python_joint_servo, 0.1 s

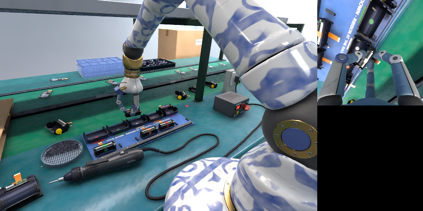R joints 4 46 -2 84 9 50 -9, 600 -26 59, 2 10 -100, 100 -4 1, 17, tips 0 -20 147, 12 9 145, -12 9 145. Torso joints 479. Base. Camera 41 283 399, 69 -57 -44, -63 -78 3
arm.servo_j([0.069, 0.797, -0.038, 1.466, 0.161, 0.878, -0.154])
arm.gripper.move(0.017)
arm.move_thumb(0.000, -0.020, 0.147)
arm.move_index(0.012, 0.009, 0.145)
arm.move_middle(-0.012, 0.009, 0.145)
torso.move(0.479)
base.move(0.000, 0.000, 0.000)

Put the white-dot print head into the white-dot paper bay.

arm.servo_j([0.073, 0.811, -0.038, 1.442, 0.162, 0.909, -0.154])
arm.gripper.move(0.002)
arm.move_thumb(0.000, -0.011, 0.143)
arm.move_index(0.009, 0.004, 0.143)
arm.move_middle(-0.009, 0.004, 0.143)
